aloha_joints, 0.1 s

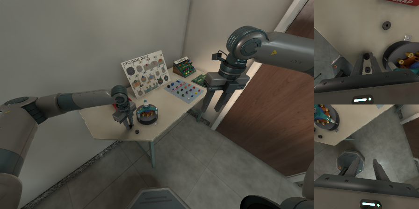R joints 106 56 -84 130 -71 98 -104, 439 -263 1008, 0 0 -100, 0 -100 0, 50. L joints 77 36 -88 115 78 -89 133, 527 142 779, 0 0 -100, 81 -58 0, 24. Torso joints 619. Base. Camera 137 -6 1347, 71 -5 -70, -7 -100 0
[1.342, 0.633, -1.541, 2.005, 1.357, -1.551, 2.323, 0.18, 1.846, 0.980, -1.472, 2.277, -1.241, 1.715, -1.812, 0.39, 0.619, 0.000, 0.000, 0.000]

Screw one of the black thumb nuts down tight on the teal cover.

[1.347, 0.633, -1.538, 2.008, 1.363, -1.555, 2.325, 0.00, 1.846, 0.980, -1.472, 2.277, -1.241, 1.715, -1.812, 0.39, 0.619, 0.000, 0.000, 0.000]
